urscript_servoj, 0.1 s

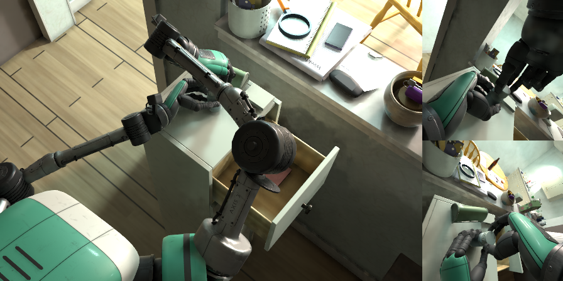R joints -43 147 51 85 94 -107 103, 501 -292 291, -17 -7 -98, 30 -96 2, 26, tips 16 26 125, 24 67 125, 6 66 125, -10 43 56, -22 42 51. L joints 71 2 -73 85 22 -35 126, 502 -293 247, 0 -96 -27, -100 0 0, 28, tips 15 -25 124, 21 -67 125, 4 -68 125, -12 -68 121, -28 -64 109. Torso joints 357. Camera -207 -237 1274, 49 -3 -87, -7 -100 0
servoj([-0.7476, 2.5658, 0.8938, 1.4755, 1.6410, -1.8594, 1.7906]) # right
rq_move(186) # right
set_thumb([0.016, 0.026, 0.125]) # right
set_index([0.024, 0.067, 0.125]) # right
set_middle([0.006, 0.066, 0.125]) # right
set_ring([-0.010, 0.043, 0.056]) # right
set_little([-0.022, 0.042, 0.051]) # right
servoj([1.2372, 0.0436, -1.2813, 1.4778, 0.3830, -0.6144, 2.1912]) # left
rq_move(181) # left
set_thumb([0.015, -0.025, 0.124]) # left
set_index([0.021, -0.067, 0.125]) # left
set_middle([0.004, -0.068, 0.125]) # left
set_ring([-0.012, -0.068, 0.121]) # left
set_little([-0.028, -0.064, 0.109]) # left
set_torso([0.357])

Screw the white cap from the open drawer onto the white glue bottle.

servoj([-0.7465, 2.5666, 0.8932, 1.4746, 1.6412, -1.8594, 1.7867]) # right
rq_move(226) # right
set_thumb([0.020, 0.055, 0.114]) # right
set_index([0.021, 0.050, 0.119]) # right
set_middle([0.006, 0.053, 0.119]) # right
set_ring([-0.010, 0.042, 0.056]) # right
set_little([-0.021, 0.041, 0.052]) # right
servoj([1.2361, 0.0432, -1.2810, 1.4774, 0.3816, -0.6151, 2.1923]) # left
rq_move(221) # left
set_thumb([0.015, -0.060, 0.110]) # left
set_index([0.020, -0.047, 0.118]) # left
set_middle([0.004, -0.058, 0.121]) # left
set_ring([-0.012, -0.061, 0.119]) # left
